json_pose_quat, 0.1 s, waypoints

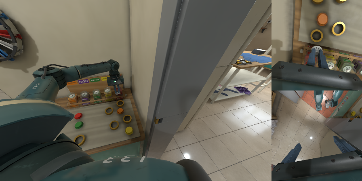R 348 -229 1291, 0 0 -100, 0 100 0, 110. L 501 417 939, -1 0 -100, -67 74 1, 11. Base. Head 29 40. Camera 104 41 1392, 67 36 -64, 48 -88 0
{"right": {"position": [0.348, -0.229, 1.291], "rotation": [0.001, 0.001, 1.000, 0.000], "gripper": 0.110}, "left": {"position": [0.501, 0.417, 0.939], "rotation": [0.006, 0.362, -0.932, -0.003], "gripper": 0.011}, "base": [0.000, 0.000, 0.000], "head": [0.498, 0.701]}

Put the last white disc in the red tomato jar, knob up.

{"right": {"position": [0.348, -0.229, 1.290]}, "left": {"position": [0.560, 0.456, 0.943], "rotation": [0.005, 0.364, -0.931, -0.003], "gripper": 0.000}, "head": [0.485, 0.697]}
